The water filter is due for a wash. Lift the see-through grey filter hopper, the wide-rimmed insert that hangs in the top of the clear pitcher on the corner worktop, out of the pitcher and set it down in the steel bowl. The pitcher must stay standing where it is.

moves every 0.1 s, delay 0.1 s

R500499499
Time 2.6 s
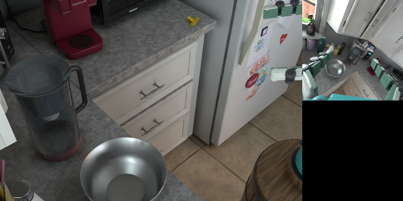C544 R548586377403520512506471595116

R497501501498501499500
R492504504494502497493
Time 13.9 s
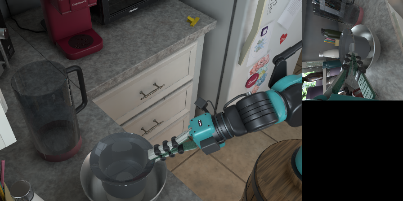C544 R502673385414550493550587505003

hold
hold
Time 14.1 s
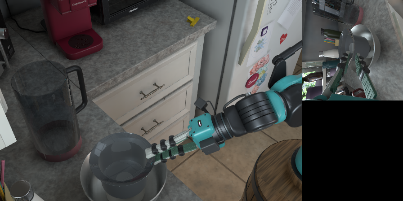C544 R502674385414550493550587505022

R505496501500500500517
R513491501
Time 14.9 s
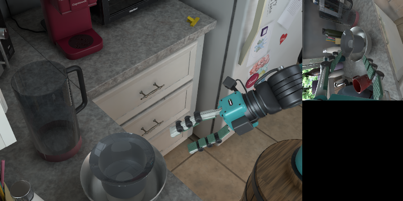C544 R521658386419558493558581506070

R514483501500500497500
R505492500
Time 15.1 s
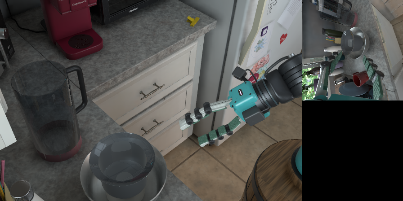C544 R526654387421561493561579505070

hold
hold
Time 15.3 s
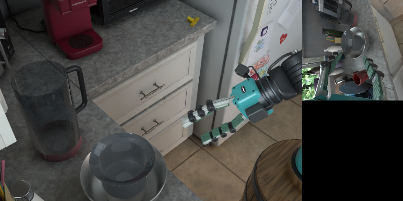C544 R526653387421561493561579506070

hold
hold
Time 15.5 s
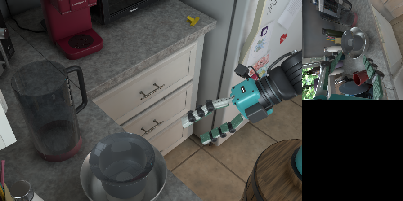C544 R526653387421561493561579506070

R500499499
hold
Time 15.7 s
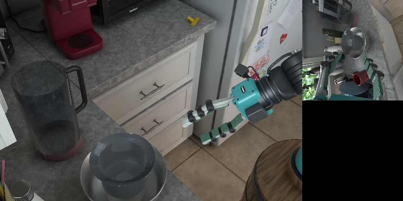C544 R526653387421561493561579506070

hold
hold
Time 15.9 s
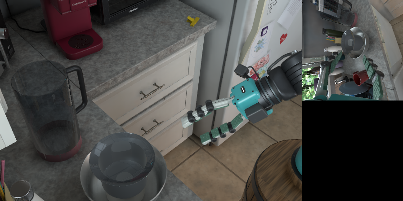C544 R526653387421561493561579506070

done
